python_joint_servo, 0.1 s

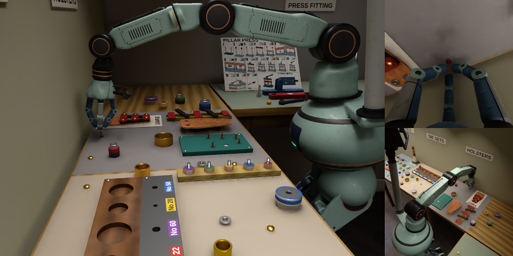R joints -11 64 37 -2 63 -38, 700 142 45, 13 3 -99, 64 76 10, 14, tips 0 -15 147, 13 7 146, -13 8 147. Torso joints 272. Base. Camera 271 1074 379, 13 -93 -33, -99 -13 0
arm.servo_j([-0.194, 1.125, 0.648, -0.030, 1.098, -0.669])
arm.gripper.move(0.014)
arm.move_thumb(0.000, -0.015, 0.147)
arm.move_index(0.013, 0.007, 0.146)
arm.move_middle(-0.013, 0.008, 0.147)
torso.move(0.272)
base.move(0.000, 0.000, 0.000)

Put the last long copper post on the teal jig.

arm.servo_j([-0.194, 1.128, 0.653, -0.030, 1.082, -0.669])
arm.move_thumb(0.000, -0.014, 0.147)
arm.move_index(0.013, 0.007, 0.147)
